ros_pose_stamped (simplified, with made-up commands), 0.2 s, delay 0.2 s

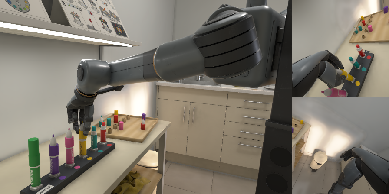R 380 -424 282, 0 -1 -100, 100 -1 0, 96, tips 17 -13 122, 29 106 123, 6 107 125, -18 107 121. L 369 494 118, -1 1 -100, -100 8 1, 17, tips 18 -31 123, 25 -64 124, 6 -63 124, -13 -41 59. Base. Camera -230 814 358, 69 -70 -18, -71 -71 4
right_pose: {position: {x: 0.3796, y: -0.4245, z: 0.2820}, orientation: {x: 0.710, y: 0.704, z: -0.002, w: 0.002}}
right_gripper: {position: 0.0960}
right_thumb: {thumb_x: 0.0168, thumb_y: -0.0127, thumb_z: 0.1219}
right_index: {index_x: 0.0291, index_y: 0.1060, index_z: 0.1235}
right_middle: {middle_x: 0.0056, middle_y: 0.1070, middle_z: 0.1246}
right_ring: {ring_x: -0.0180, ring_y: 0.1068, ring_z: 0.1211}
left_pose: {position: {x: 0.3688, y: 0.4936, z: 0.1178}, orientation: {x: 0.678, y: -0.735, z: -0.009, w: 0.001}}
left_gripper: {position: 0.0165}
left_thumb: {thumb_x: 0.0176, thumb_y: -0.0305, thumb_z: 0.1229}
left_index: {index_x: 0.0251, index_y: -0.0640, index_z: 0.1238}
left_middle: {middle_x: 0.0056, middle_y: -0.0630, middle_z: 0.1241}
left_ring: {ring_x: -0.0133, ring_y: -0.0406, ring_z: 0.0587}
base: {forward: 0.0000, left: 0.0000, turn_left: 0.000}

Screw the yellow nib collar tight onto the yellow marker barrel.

right_pose: {position: {x: 0.3799, y: -0.4245, z: 0.2819}, orientation: {x: 0.710, y: 0.704, z: -0.002, w: 0.002}}
left_pose: {position: {x: 0.3689, y: 0.4942, z: 0.1173}, orientation: {x: 0.367, y: -0.930, z: -0.002, w: 0.002}}
left_gripper: {position: 0.0015}
left_thumb: {thumb_x: 0.0183, thumb_y: -0.0452, thumb_z: 0.1187}
left_index: {index_x: 0.0241, index_y: -0.0560, index_z: 0.1218}
left_middle: {middle_x: 0.0056, middle_y: -0.0552, middle_z: 0.1214}
left_ring: {ring_x: -0.0132, ring_y: -0.0413, ring_z: 0.0572}
base: {forward: 0.0000, left: 0.0001, turn_left: 0.000}
